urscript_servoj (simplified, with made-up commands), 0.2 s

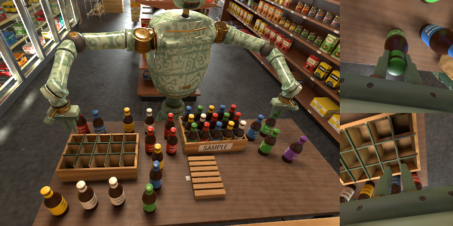R joints 74 101 -88 84 122 -89 29, 264 -665 261, -1 1 -100, -35 -94 0, 20. L joints 77 56 -94 72 111 -83 15, 498 434 172, 0 0 -100, -43 -90 0, 29. Torso joints 434. Base. Camera 961 -542 898, -66 35 -66, 42 90 6
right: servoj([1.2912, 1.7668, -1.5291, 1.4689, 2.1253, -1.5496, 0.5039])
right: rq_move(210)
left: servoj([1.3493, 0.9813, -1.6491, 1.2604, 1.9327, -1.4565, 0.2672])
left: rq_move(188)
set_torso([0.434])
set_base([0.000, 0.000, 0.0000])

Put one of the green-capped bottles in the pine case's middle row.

left: servoj([1.3549, 0.9862, -1.6472, 1.2678, 1.9365, -1.4628, 0.2709])
left: rq_move(253)
set_base([0.000, 0.000, -0.0004])
